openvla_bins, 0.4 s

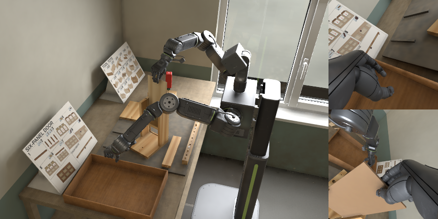R -36 -152 1761, -21 80 57, -59 36 -72, 0, tips 12 35 103, 19 45 104, 5 45 103, -9 36 47, -19 35 43. L -260 255 1714, -1 81 59, 69 43 -58, 14, tips 13 -21 104, 12 -58 105, 5 -37 62, -8 -33 55, -18 -33 50. Base. Camera 2134, 2 -81 -58

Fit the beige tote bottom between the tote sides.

128 167 157 128 128 128 0 128 128 128 128 128 128 128 128 128 128 128 128 128 128 128 128 128 128 128 128 128 42 128 128 128 128 128 128 128 128 128 128 128 128 128 128 128 128 128 128
